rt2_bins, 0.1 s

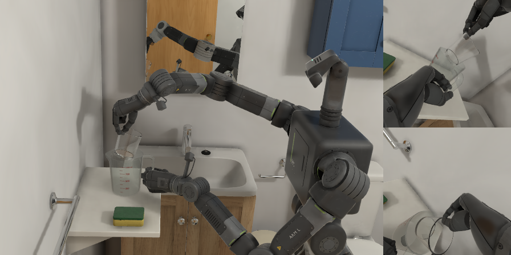R 656 -123 232, 20 -18 -96, 96 24 15, 0, tips 15 41 124, 17 52 125, 6 45 63, -10 43 56, -22 41 51. L 544 -131 81, 19 -95 -24, -98 -18 -5, 4, tips 15 -37 124, 20 -56 126, 5 -57 125, -12 -55 121, -28 -52 109. Camera 523 1219 808, -7 -92 -38, -100 5 6

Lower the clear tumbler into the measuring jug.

0 129 128 117 129 124 128 254 128 128 128 128 128 128 128 128 128 128 128 128 128 128 128 128 128 128 128 128 128 255 128 128 128 128 128 128 128 128 128 128 128 128 128 128 128
